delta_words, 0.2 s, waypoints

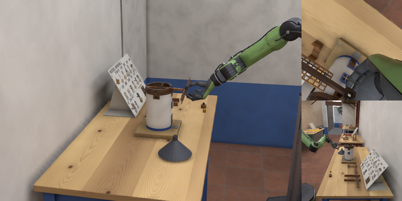R 179 613 1873, -98 1 22, 1 100 -1, 19, tips 15 30 124, 24 64 125, 7 64 125, -11 43 55. Base. Camera 1643, 0 34 94, 100 0 0

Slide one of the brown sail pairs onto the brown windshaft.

R left 1 away 1 tipaway 0 close 15t502516496i499491497m499493497r500500500 B500500500
